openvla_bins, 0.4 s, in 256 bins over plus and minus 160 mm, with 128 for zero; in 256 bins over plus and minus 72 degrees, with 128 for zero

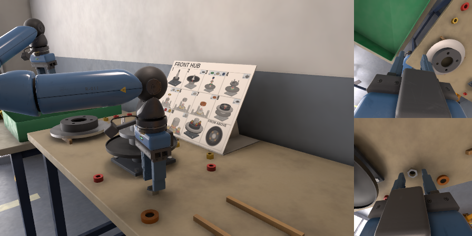R -54 143 645, 2 96 27, 47 23 -85, 47. L -541 -148 1174, 8 92 39, 91 9 -41, 46. Base. Camera 341, -2 -96 -26

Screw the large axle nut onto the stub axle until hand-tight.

125 143 133 127 127 127 128 128 128 128 128 128 128 124 128 128 128
